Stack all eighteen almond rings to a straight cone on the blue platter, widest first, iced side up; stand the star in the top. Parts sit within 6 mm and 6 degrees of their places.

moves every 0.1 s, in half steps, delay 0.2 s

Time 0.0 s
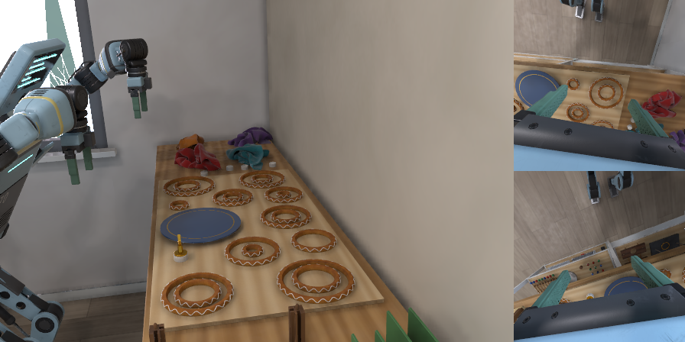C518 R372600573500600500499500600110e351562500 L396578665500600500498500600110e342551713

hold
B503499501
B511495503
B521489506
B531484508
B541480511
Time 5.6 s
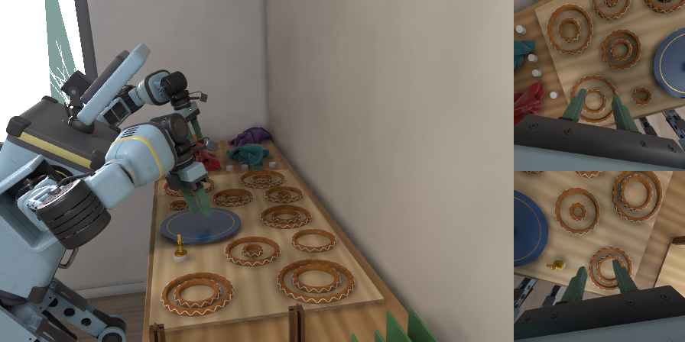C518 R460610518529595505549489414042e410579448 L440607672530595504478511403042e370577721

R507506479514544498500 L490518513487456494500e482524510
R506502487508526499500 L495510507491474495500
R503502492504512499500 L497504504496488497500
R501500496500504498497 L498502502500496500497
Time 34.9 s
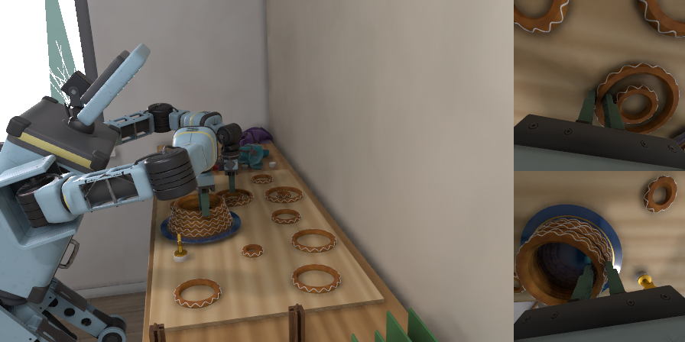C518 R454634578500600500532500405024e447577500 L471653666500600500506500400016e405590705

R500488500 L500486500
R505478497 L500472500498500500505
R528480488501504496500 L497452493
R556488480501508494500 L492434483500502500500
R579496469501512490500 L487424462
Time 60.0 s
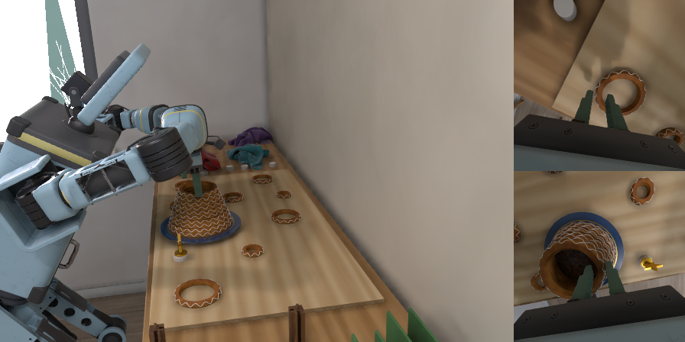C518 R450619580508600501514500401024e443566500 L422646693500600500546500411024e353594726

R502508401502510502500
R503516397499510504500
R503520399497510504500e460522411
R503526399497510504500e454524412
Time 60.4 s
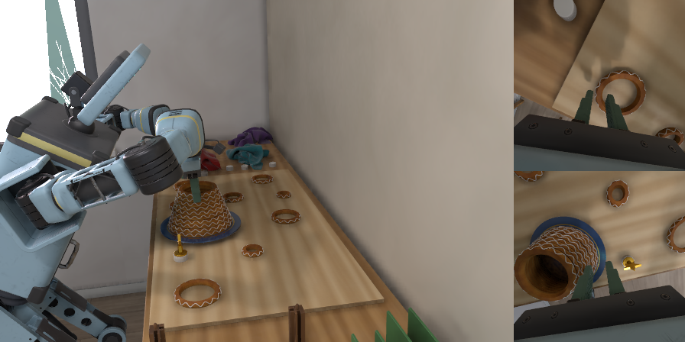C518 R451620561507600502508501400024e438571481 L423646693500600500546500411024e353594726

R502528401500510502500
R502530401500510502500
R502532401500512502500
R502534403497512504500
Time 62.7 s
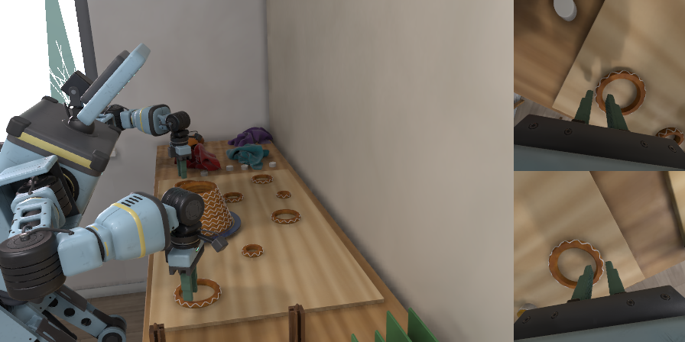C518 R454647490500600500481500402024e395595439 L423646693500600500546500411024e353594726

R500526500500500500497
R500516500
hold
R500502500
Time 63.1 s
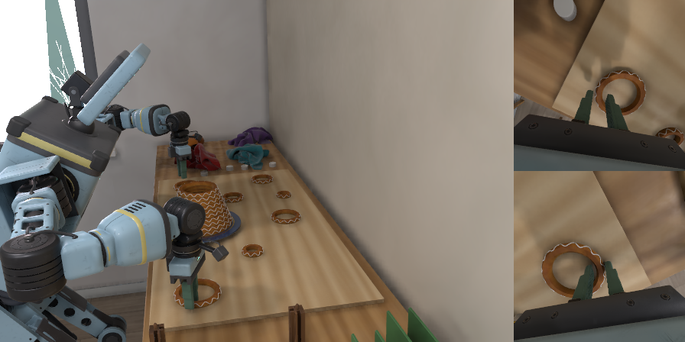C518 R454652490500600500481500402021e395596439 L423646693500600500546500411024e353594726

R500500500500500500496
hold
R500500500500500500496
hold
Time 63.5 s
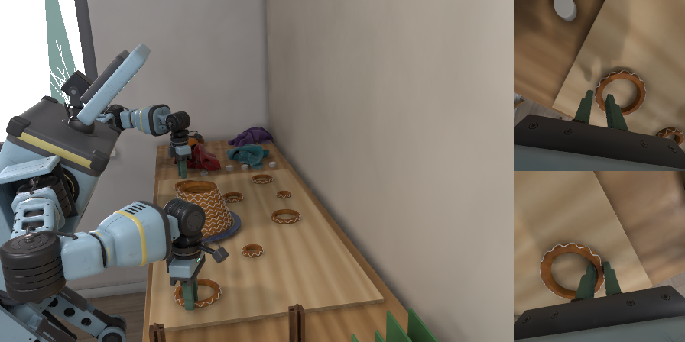C518 R454653490500600500481500402016e395596439 L423646693500600500546500411024e353594726

R500498500500500500496
R500486500
R501472504500500500505
R500458524500496500500
R499450548500490500500e532476513 Le500502500
R500440569500488500500e549468523
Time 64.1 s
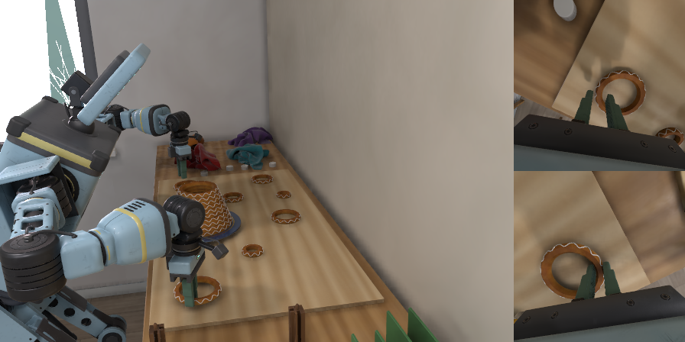C518 R454649491500600500481500402015e397595440 L423646693500600500546500411024e353594726

R502436583500486500500e560464531 Le500496502
R499438591502484502500e569462540
R500440595502484502500e568458544
R500442595500484500500e569454555
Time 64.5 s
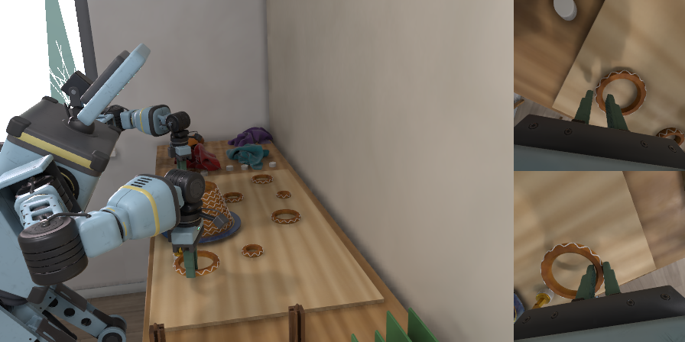C518 R454635507501600499491499400015e409587446 L423646693500600500546500411024e353594726

R500442597500484500500e566452560
R500446599502484500500e563452568
R499452601502484500500
R501456603502484500500
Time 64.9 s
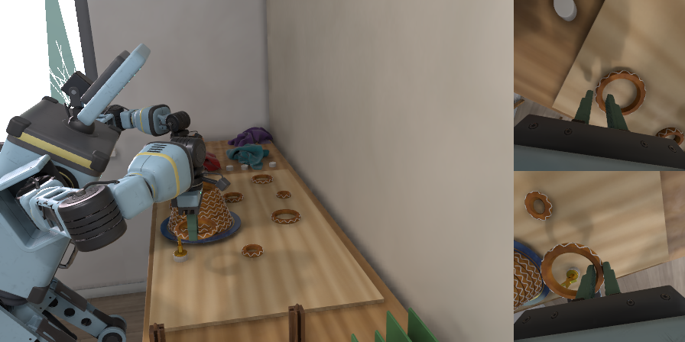C518 R453623527500600499503499400015e424577459 L423646693500600500546501411024e353595726

R501462603502484500500
R499468605502484500500
R498476609500484498500e542466597
R500488609500484498500e536472598
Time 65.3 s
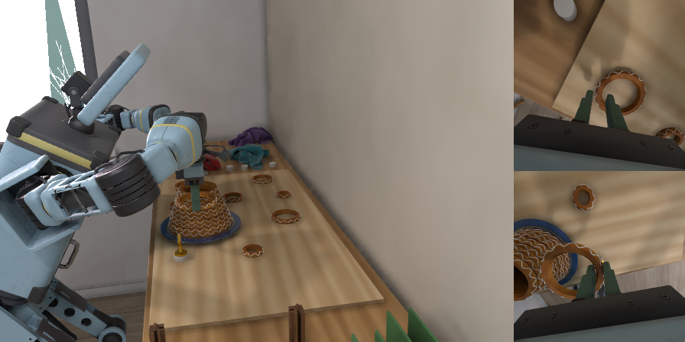C518 R453614550500600500515500401015e436569478 L423646693500600500546501411024e353594726

R500498607502484500500e532484598
R498510595502486500500e526496585
R499518575502490500500e519502565
R499520548500494500500
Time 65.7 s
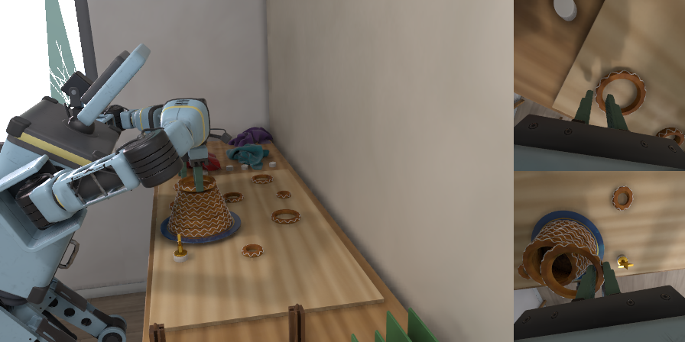C518 R452612573500600499527500404015e443565499 L423646693500600500546501411024e353594726

R500514528500496498500
R500508514
hold
hold
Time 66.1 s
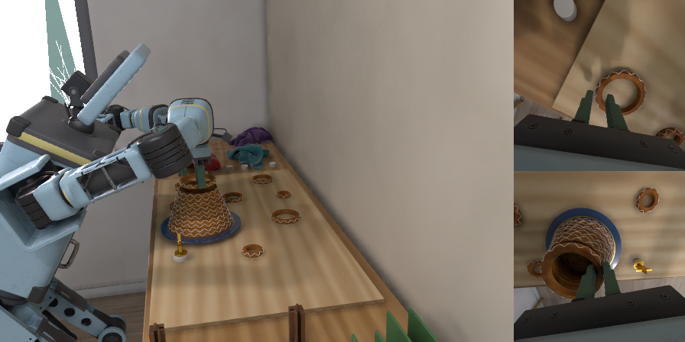C518 R452615583501600500531499405015e444566506 L423646693500600500546500411024e353594726

hold
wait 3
R500508500 L500514500
R498516498 L500530502498500500500
R498518498 L500532502
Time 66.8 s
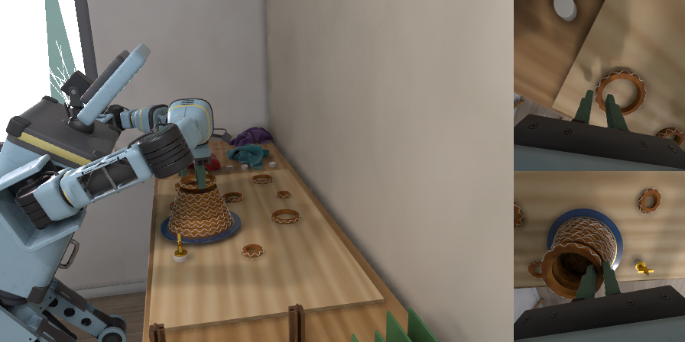C518 R452615583501600500531499405015e444566506 L423646693500600500546500411024e353594726

R500512500 L500526500500500500497
R500508502 L500516498
L500508500
R500502500
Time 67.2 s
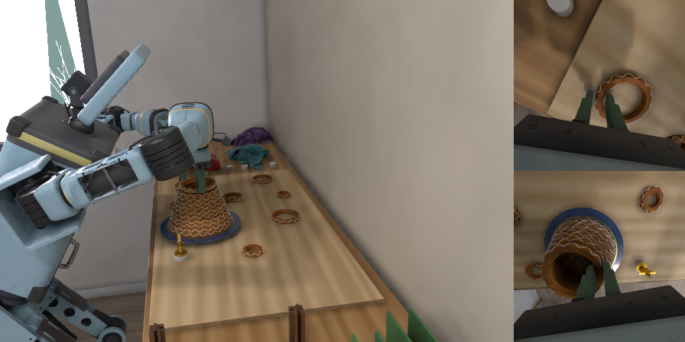C518 R452619583501600500531499405015e445568506 L423653693499600500546500411021e353596726

hold
R500500500500500500510 L500500500500500498496
R500500500500500500509
L500500500500500500496
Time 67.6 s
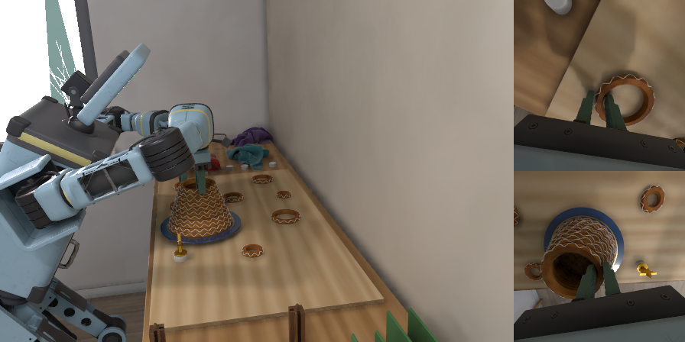C518 R452619583501600500531499405015e445568506 L423653693500600500546500411017e353596726

hold
R500498500 L500498500500500500496
R500488500 L500486500
R506476501 L503472494500500500505
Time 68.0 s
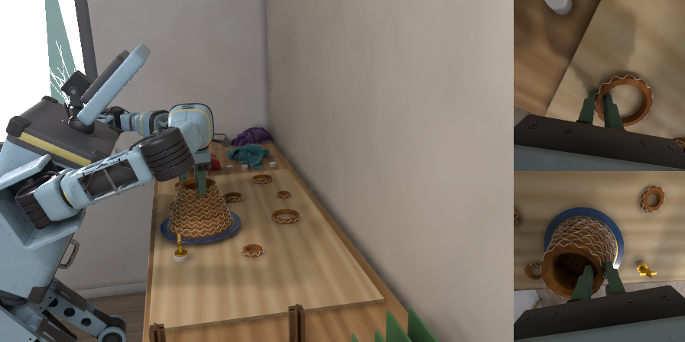C518 R452619583501600500531499405024e445568506 L423653693500600500546500411016e353596726

R531472511503496496500e498494502 L508464473500504500500e522482499
R560478521505494491540e501496520 L515458450500510500500
R585492529506492487540e506504529 L523448429500514502500
R598504535506492485540e509512536 L527440415498514502500
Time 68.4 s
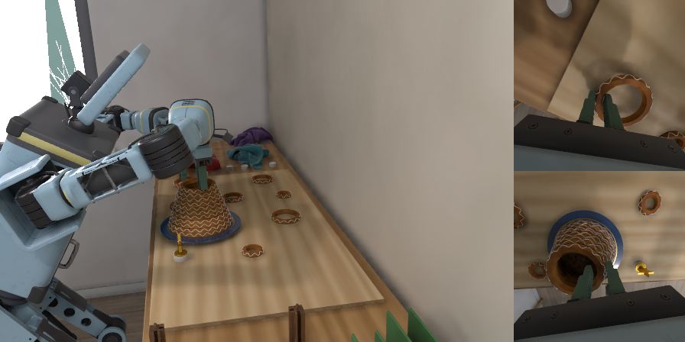C518 R456614584503600501533500406024e445566508 L424647689501600500545500410016e357593726

R602518537506492485540e511520538 L529436411498514500500
R600530535506492485540e511526538 L527438413500516500500
R598538535509492483536 L527438411500516500500
R594546534509492483500 L528440409498516500500
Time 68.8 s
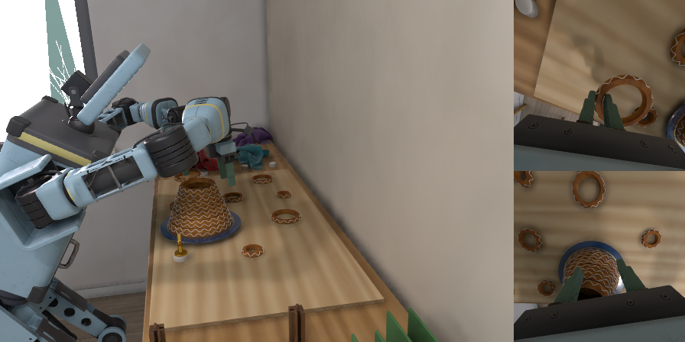C518 R477616592513599506538501408076e447570516 L429634671500600500534500406016e374583722

R592552534507490483500 L528442407498516500500e573448454
R590560533507490481500 L528446407500516500500e575446444
R584566531509492481500 L528450405500516500500e572452440
R579566528509492483500 L530454403498514500500e571460432
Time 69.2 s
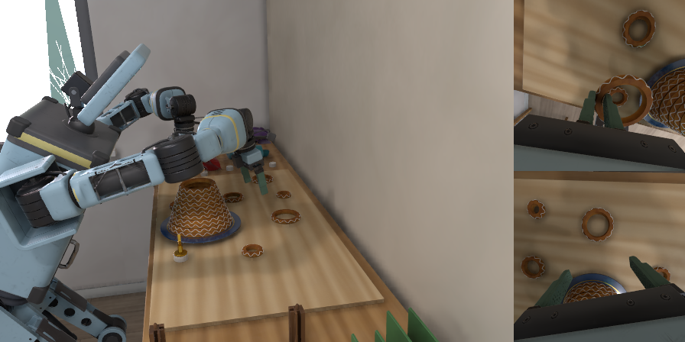C518 R495624599522597512544501410104e449576522 L434623654500600500524500403016e387576714

R565562524506492485500 L531460401498514500500e568462425
R550554519506494487500 L531466399500516500500e564466421
R530542513505496491500 L532478395500516500500e563474414
R517528507503496494500 L530490395498516500500e557484415
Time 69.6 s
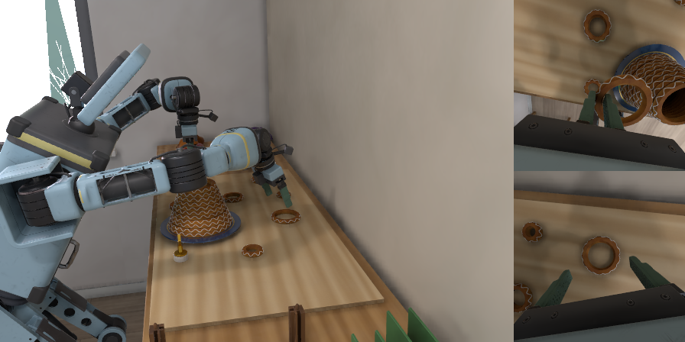C518 R513639605533593519550500413104e450588532 L442612630500600500512500401016e406564695

R507514505 L525506411498514498500
R502506502500500498500 L520516430500510498500
L515516452500508500500
L510514471498506500500
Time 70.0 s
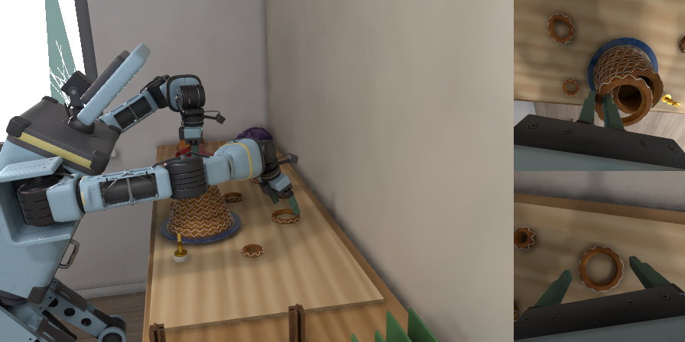C518 R516644607535591521552500414104e450591533 L447611610500600500501500400016e417562678

L504508486
hold
L500500500
hold
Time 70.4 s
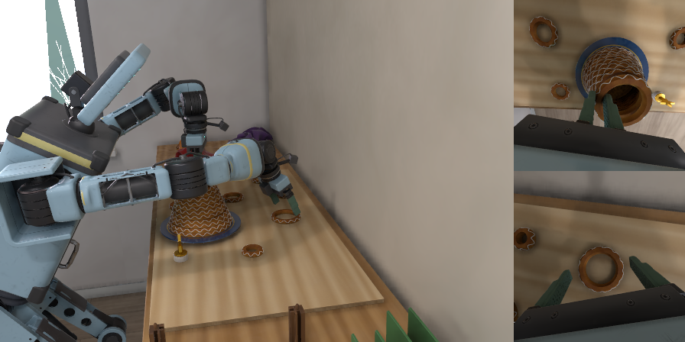C518 R516644607536591521551500414104e450591533 L449613604500600499497499400016e419563675

hold
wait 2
R500516500 L500506500
R500530502 L500514500
R500534502 L500516500
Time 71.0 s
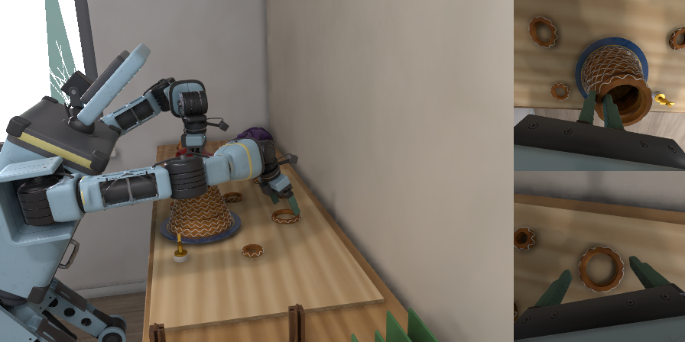C518 R516645607536591521551500414104e450592533 L449613604500600499497499400016e419563675

R500526500502502498496 L500514500
R500516500 L500508500
R500508500500500500500 L500504500
hold
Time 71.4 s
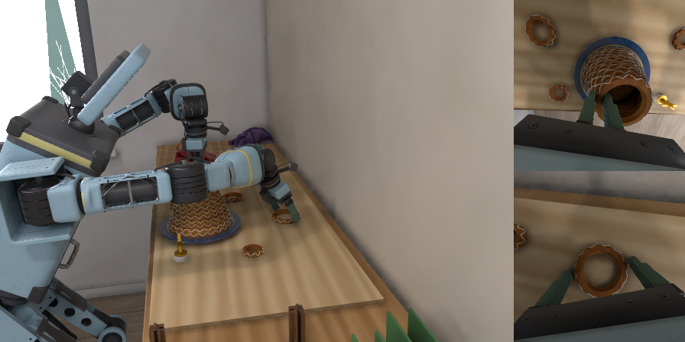C518 R516651607537590522550500414100e450595532 L449616604500600499497499400016e419565675

hold
hold
R500500500500500500496 L500500500500500500510
L500500500500500500508
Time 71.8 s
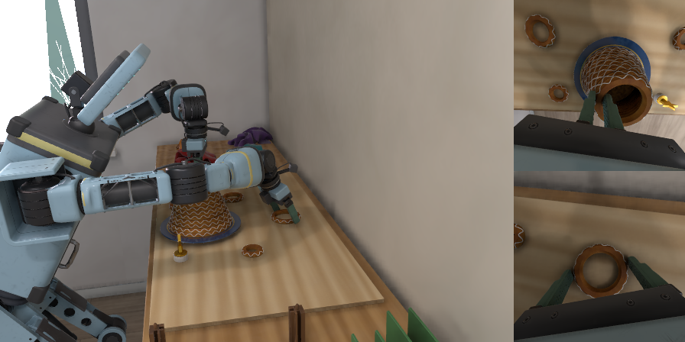C518 R516651607536591522551500414100e450595533 L449617604500600499497499400016e419565675

R500500500500500500496
hold
R500500500500500500496
hold
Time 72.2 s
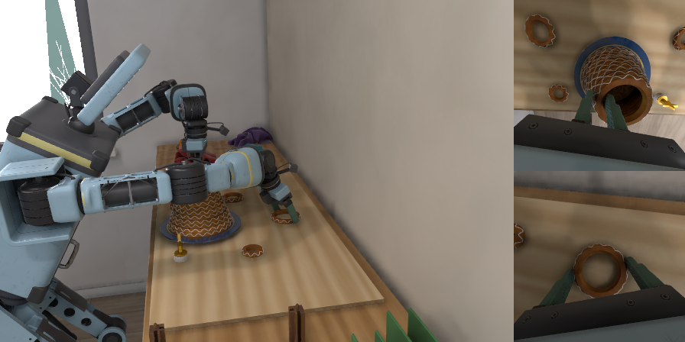C518 R516651607536591522551500414092e450595533 L449617604500600499497499400024e419565675

R500500500500500500496
R500500500500500500505
R500492500 L500494500
R500480500 L500482500
R492462499 L508474513500498500500
R479444495500498500500 L522478540500496498500
R465430493500496500500 L537486566501492496540
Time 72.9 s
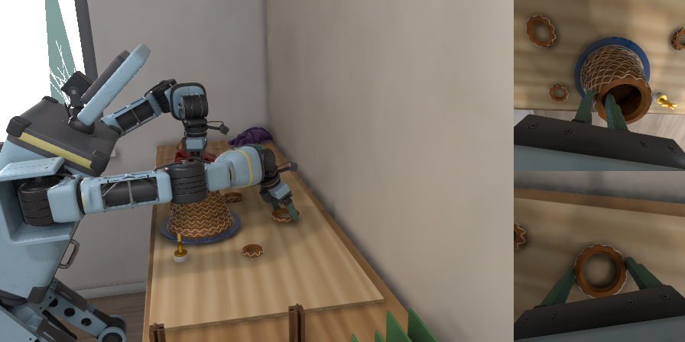C518 R516648607536591522551500414092e450593532 L450614604500600499497499400024e419564676

R451420493500496500500 L544496585503490496540
R439418491500496500500 L549506592503490496540e477512547
R433420488500494502500 L551512590501490494540e477512543
R427426487500494502500 L552518588501490494540
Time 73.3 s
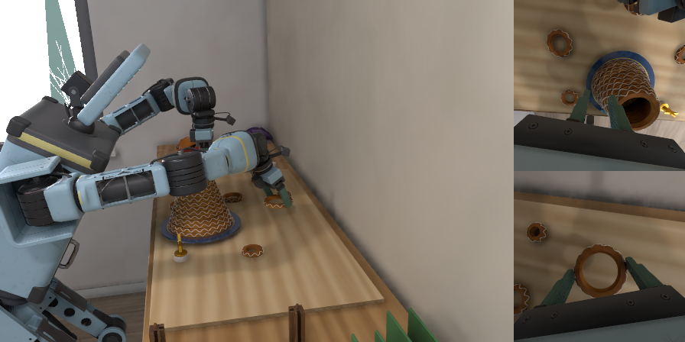C518 R509635606536590523553500415092e450585526 L456612617502600500502500400040e416565682

R423428487500494502500 L549526590501490494500
R419434486e485450465 L549532590503490494500
R415438487500496502500e483454465 L548534588503490494500
R411446485500494500500e483458467 L548536586501490494500
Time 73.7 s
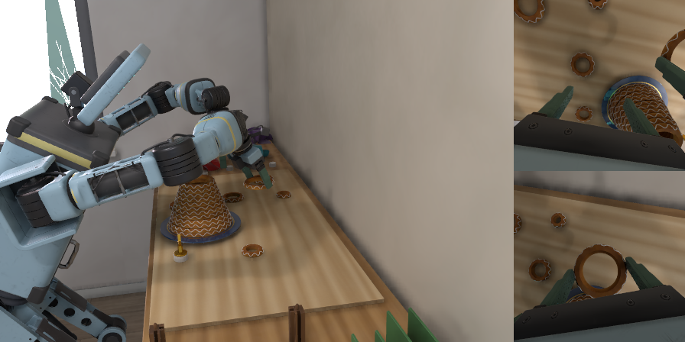C518 R491617602535590524556500417092e447572514 L469616639506600501511500401095e411570693

R407454484500494500500e483464467 L548540586501490496500
R401466483500496502500e482468469 L548540586503490494500
R397482483500496502500e484472473 L546544586503490494500
R405498486500494502500 L546544584501490494500
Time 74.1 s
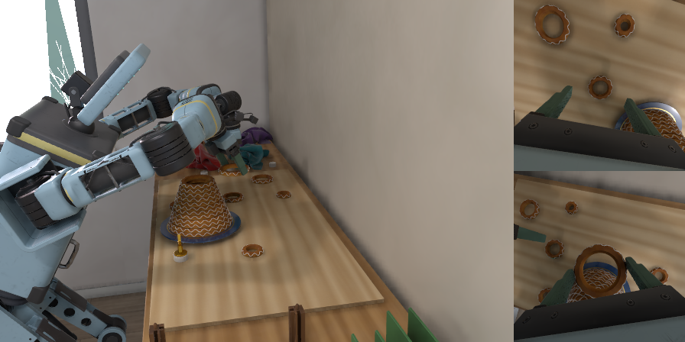C518 R474607599535590525559500419092e444565509 L478623655509600502517500402095e409575697

R423512489 L547544582501490494500
R445522490500498502500 L546548584503490494500
R465520493500498502500 L547550582503490494500
R480514497 L542546575501492494500
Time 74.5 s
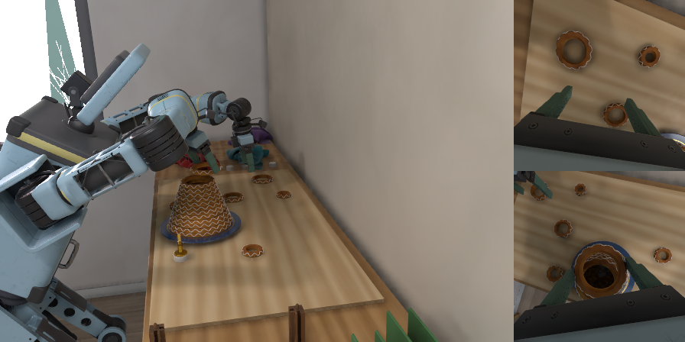C518 R453607595534590526561500421092e442561504 L489634676513599504526500403095e410582699

L535538562501492496500
L528528547501494496500
L518520531501496496500
L510510518
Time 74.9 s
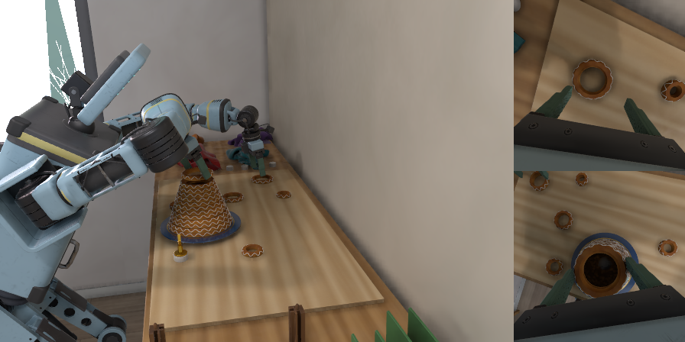C518 R449609595533591526562500422092e442561503 L498643691515599505532500405095e413588696

R498500500
L502500500
hold
hold
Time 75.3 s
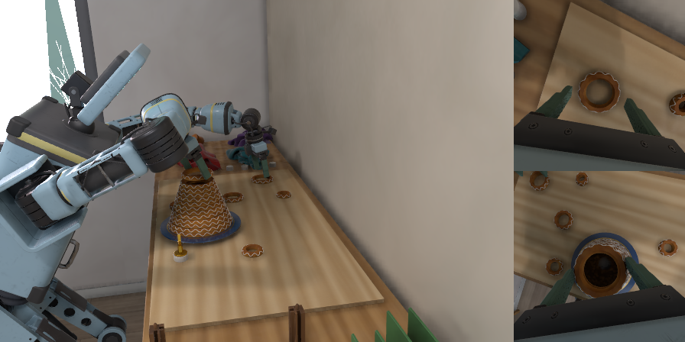C518 R449609595533591526562500422092e442561503 L499645694516599506533500406095e413589696

hold
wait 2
R500506500 L500516498
R500512500 L502530498
R500516500 L502532500
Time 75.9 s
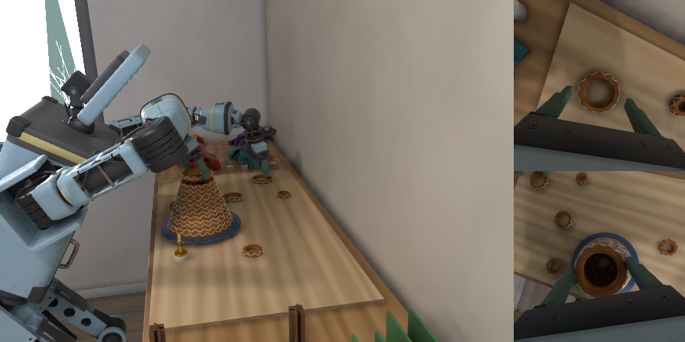C518 R449610595533591526562500422092e442562503 L499646694516598506533500406095e413590696

R500512500 L500524500500500500497
R500508500 L498518500
L500508500
L502502500
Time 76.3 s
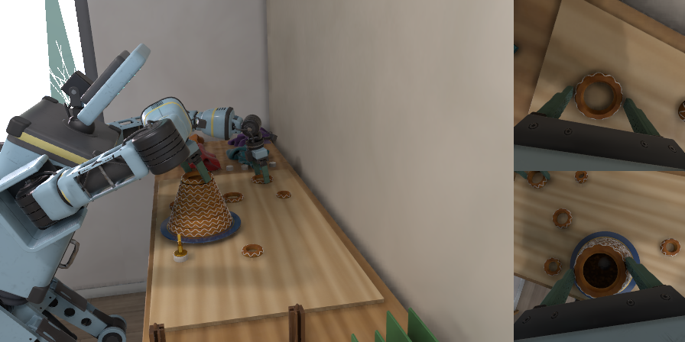C518 R449612595533591526562500422092e442563503 L500652694516599506533500406092e414592696

hold
hold
R500500500500500500513 L498500500500500500496
hold
